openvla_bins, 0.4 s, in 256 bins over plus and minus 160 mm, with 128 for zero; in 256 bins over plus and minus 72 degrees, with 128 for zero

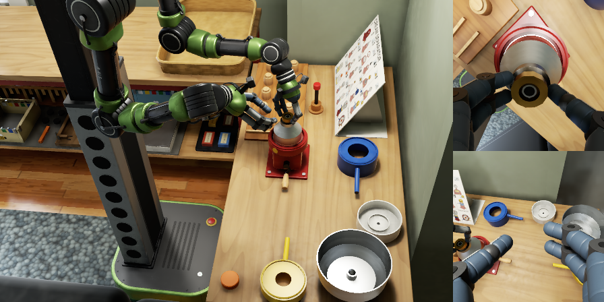R 111 -94 1443, 81 34 47, 11 71 -70, 34, tips 0 -26 145, 12 25 147, -12 25 147. L 205 -120 1797, 6 68 73, 56 58 -58, 36, tips 0 29 145, 12 -25 146, -12 -25 146. Base. Camera 2190, -9 -69 -72

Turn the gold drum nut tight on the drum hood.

128 128 128 128 128 128 70 128 128 128 128 128 128 128 128 128 128 128 128 129 140 139 36 128 122 126 128 132 126 128 132 127 128 128 128
